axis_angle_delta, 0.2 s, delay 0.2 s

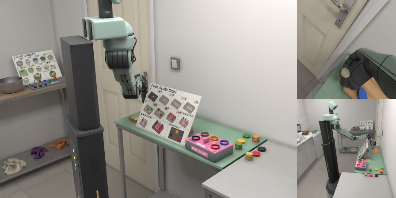R 508 637 38, 0 0 -100, 89 45 0, 35, tips 20 28 148, 31 83 150, 8 82 150, -13 48 80. Base. Camera -447 -1449 891, 39 86 -33, 90 -43 -4

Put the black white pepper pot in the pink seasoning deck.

position: 0.0 0.0 0.1; rotation: -0.37 0.45 -0.81 0.1; gripper: 1.7; thumb: 0.0 0.7 -0.1; index: 0.0 -0.4 -0.1; middle: 0.0 -0.4 -0.1; ring: 0.0 0.0 -0.4
base: 0.0 0.0 0.0
